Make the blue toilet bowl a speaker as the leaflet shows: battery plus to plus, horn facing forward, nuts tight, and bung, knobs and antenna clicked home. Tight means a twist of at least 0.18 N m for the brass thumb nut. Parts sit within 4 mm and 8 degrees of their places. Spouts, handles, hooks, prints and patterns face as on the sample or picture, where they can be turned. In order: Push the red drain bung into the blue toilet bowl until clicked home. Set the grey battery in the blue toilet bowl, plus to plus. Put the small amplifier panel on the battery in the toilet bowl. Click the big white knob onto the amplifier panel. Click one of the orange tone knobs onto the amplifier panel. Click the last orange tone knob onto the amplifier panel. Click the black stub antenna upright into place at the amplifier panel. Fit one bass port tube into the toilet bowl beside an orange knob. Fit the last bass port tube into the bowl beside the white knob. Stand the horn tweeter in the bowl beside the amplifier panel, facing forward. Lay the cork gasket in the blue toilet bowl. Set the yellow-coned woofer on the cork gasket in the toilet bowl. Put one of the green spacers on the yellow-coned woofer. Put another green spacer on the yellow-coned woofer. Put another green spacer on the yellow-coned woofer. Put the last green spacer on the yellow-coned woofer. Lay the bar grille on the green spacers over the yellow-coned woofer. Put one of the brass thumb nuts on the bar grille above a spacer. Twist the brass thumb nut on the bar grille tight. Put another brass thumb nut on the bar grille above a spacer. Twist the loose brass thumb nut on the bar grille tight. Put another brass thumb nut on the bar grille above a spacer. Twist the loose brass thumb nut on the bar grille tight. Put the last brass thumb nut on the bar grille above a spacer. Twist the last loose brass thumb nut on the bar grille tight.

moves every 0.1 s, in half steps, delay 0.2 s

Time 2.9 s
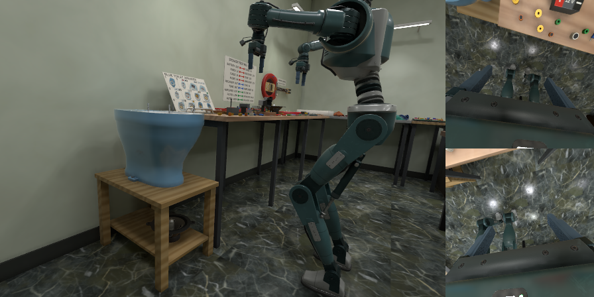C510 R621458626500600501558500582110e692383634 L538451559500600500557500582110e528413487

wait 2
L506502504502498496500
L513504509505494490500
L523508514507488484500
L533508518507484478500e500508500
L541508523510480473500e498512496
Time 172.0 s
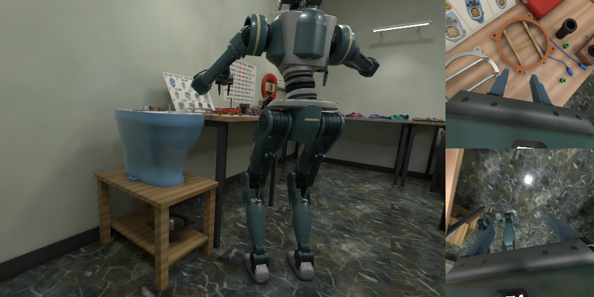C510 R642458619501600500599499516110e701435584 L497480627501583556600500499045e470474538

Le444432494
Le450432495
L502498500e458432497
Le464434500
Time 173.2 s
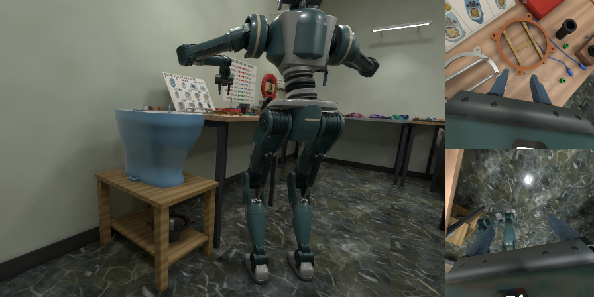C510 R642458619501600500599499516110e701435584 L497480627501583556600500499045e449438538

Le496468506
Le496466506
Le496468504
Le498476504
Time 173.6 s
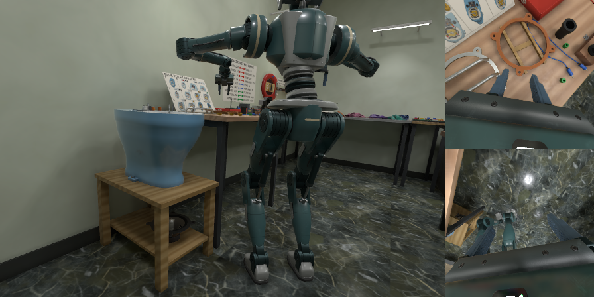C510 R642458619501600500599499516110e701435584 L497480627501583556600500499045e448430539

hold
hold
hold
L487504491502506500485
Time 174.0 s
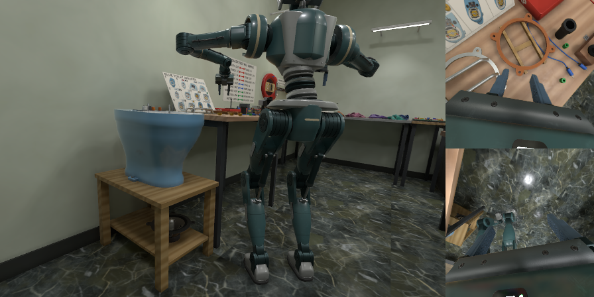C510 R642458619501600500599499516110e701435584 L497480627501583556600500499045e448427540

L471512482504514500500
L450520469506522500500
L436526460508530501500
L431530455508532499500
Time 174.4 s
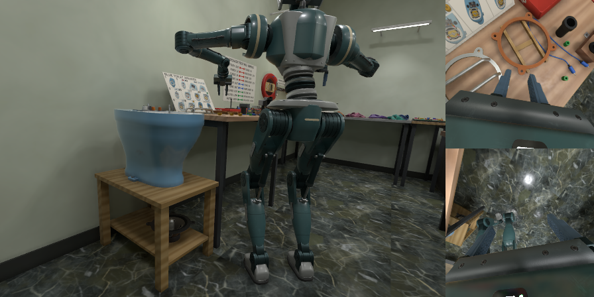C510 R642458619501600500599499516110e701435584 L491482623506581558599500489030e446426530

L431530455506534496500
L433526457506532496500
L438524462508530499500
L442524464508528499500
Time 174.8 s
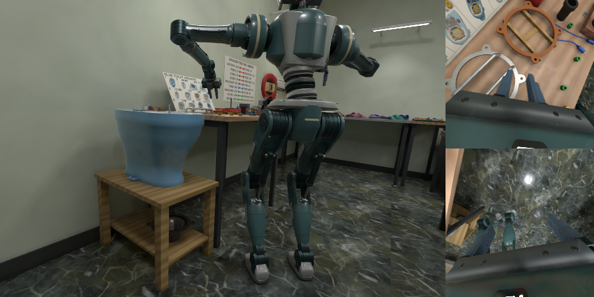C510 R642458619501600500599499516110e701435584 L478487615520578559595499469030e447420513

L444524462506528496500
Re500498500 L444522462506528496500e503504482
L440522460506530496500e501510488
L437524458508532495500e498510502
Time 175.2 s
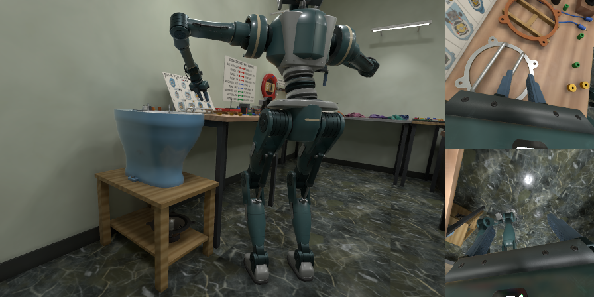C510 R642458619501600500599499516110e701435584 L465493606533575558587499450030e448419508

L440524460508530495500e497508514
L456516471506524496500e497506516
L473510480504516498500e497506514
L489504491e500502506
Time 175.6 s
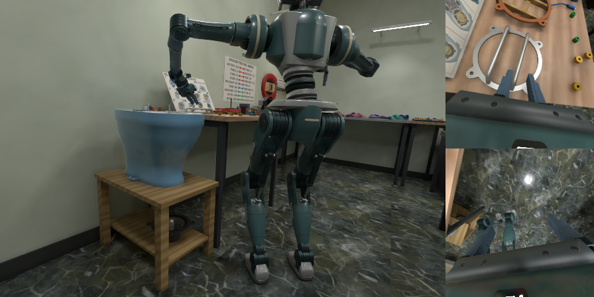C510 R642458619501600500599499516110e701435584 L452498598548570553574500433030e448420509

Le500500502
hold
hold
L500500500
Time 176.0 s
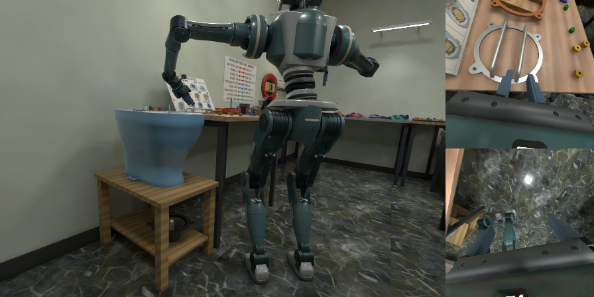C510 R642458619501600500599499516110e701435584 L450498596551569551571500430030e447421510

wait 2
L504514504498502500494
L507526509
L509532511500504500500
L507528509
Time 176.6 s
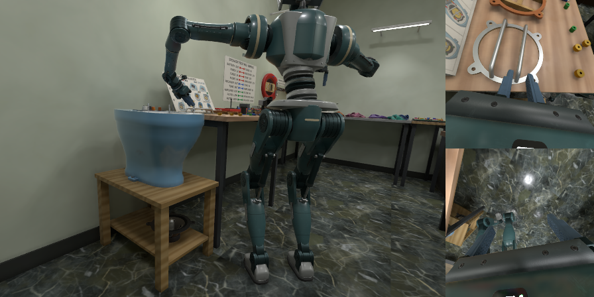C510 R642458619501600500599499516110e701435584 L451501597551570550570500429024e447422512

L506516506500502500500
L502506502
hold
hold
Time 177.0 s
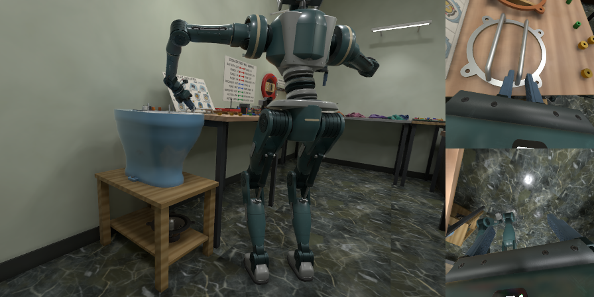C510 R642458619501600500599499516110e701435584 L452505598552570549569500428024e447423516

hold
L500504500
L500508500
L500512500
L500512500
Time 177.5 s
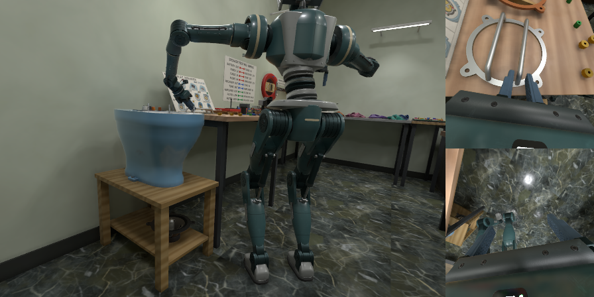C510 R642458619501600500599499516110e701435584 L452506598552570549569500428024e447423516

L500510500
L500510500
hold
hold
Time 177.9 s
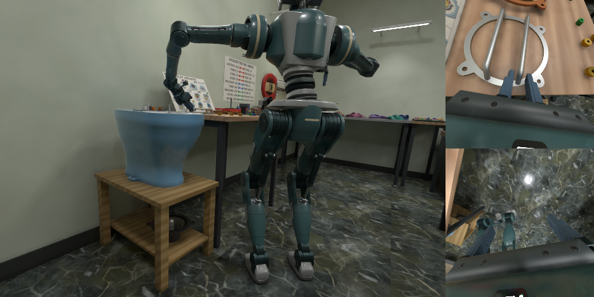C510 R642458619501600500599499516110e701435584 L452508598552570549569500428024e447424517

hold
L500500500500500500476
hold
hold
hold
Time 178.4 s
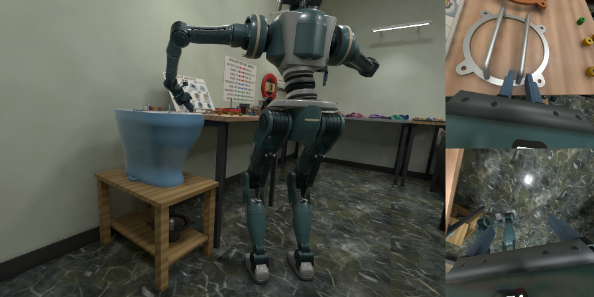C510 R642458619501600500599499516110e701435584 L452508598552570549569500428014e447424517

hold
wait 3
L500490500
L500478500
L500468502
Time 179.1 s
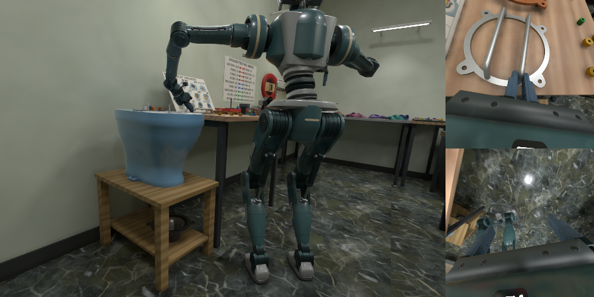C510 R642458619501600500599499516110e701435584 L452508598552570549569499428011e447424517

L500466502
L500466500
L500472500
L500482502
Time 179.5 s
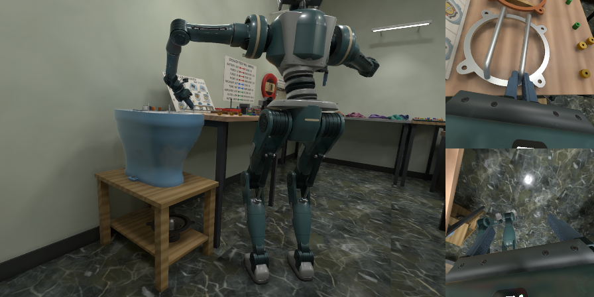C510 R642458619501600500599499516110e701435584 L451501598552570549569499428011e447422514

hold
L500496500
hold
hold
hold
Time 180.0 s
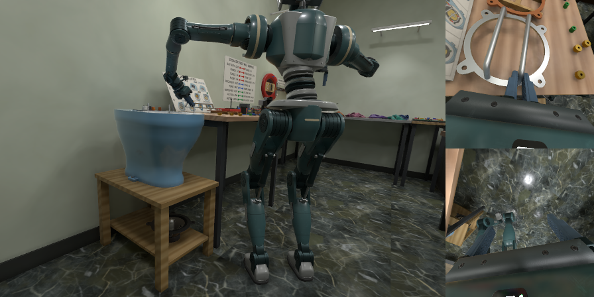C510 R642458619501600500599499516110e701435584 L451500598552570549569499428011e447422513

hold
L500490498502494500500
L498478496500488502500
L501464492498478502500
L501454488498470504500
L505450482496468504500
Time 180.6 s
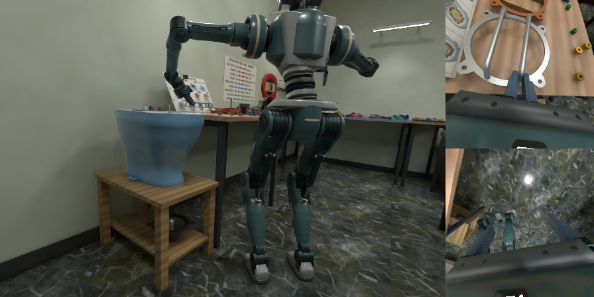C510 R642458619501600500599499516110e701435584 L451497598547572551574500432011e448419507

L511450481496466504500
L516454477494464504500
L520456473494464502500
L524458472494464502500
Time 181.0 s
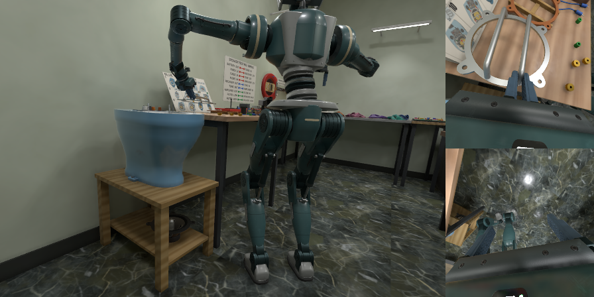C510 R642458619501600500599499516110e701435584 L453486593528576558590500457011e452412495

L528462472494464502500e528446472
L528464474494466500500e528446478
L526466474494468500500e529442486
L521474479496476500500e525452492
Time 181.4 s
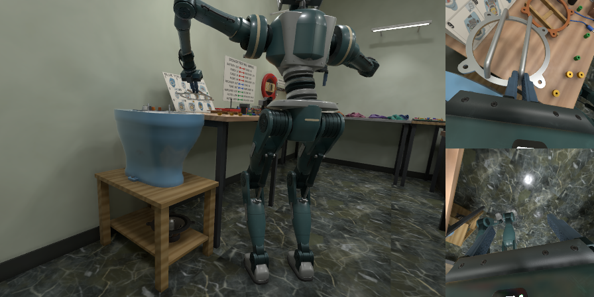C510 R642458619501600500599499516110e701435584 L458479588512580559598500479011e458399488

L517482487498484500500e516472495
L508490495500492498500e508488497
Le502500498
hold
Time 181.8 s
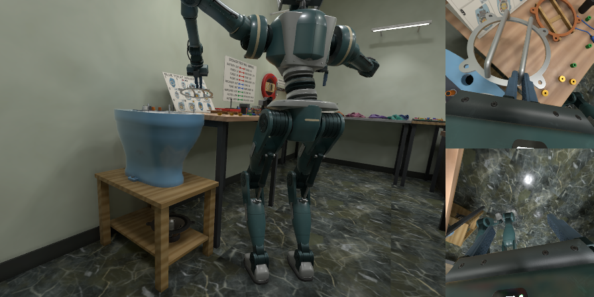C510 R642458619501600500599499516110e701435585 L462474584503582557600500495010e462392487

L500498500502500502500
hold
hold
hold
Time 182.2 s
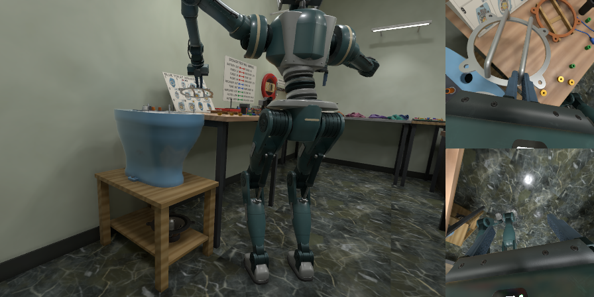C510 R642458619501600500599499516110e701435584 L462474584503582557600500495010e462392487

B497502499
B492506498
B486510496
B481514495
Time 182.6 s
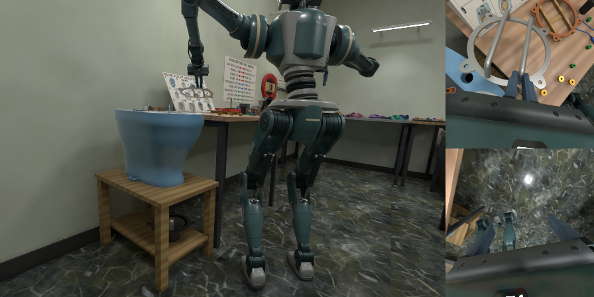C510 R642458617501600500599499516110e700435582 L462474583503582557600500495010e461392486

B476518493
B471522492
B466525491
B462528490
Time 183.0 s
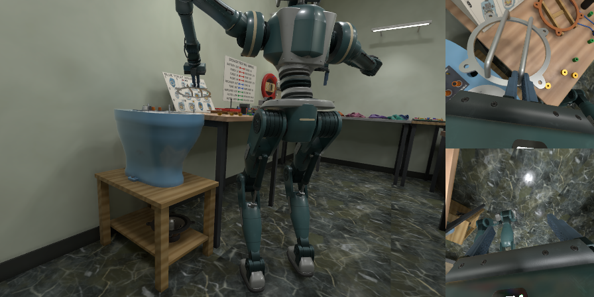C510 R638458605501600500599499514110e695435569 L457474574504582557600500493010e455392477

B459530488
B456533487
B453535487
B450537486
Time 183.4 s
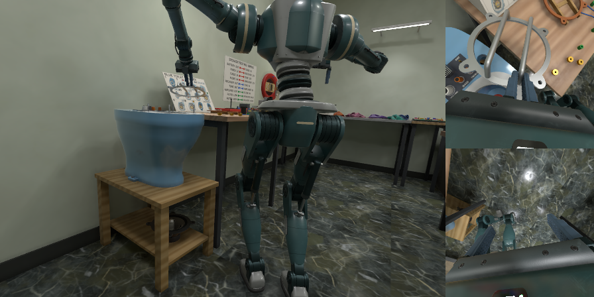C510 R630458584501600500599499511110e687435546 L449474559506582556599500489010e443392462

B449538485
B448539485
L500498502502498502500 B448539486
B448539486
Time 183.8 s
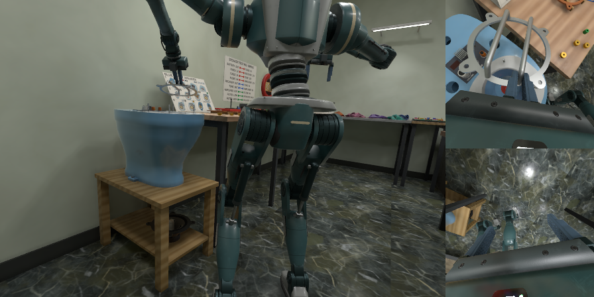C510 R620458557501600500600499506110e675435517 L438474540509582556599500485010e428392444

L500498500502500500500 B448539485
B449538485
B452536486
B455534488
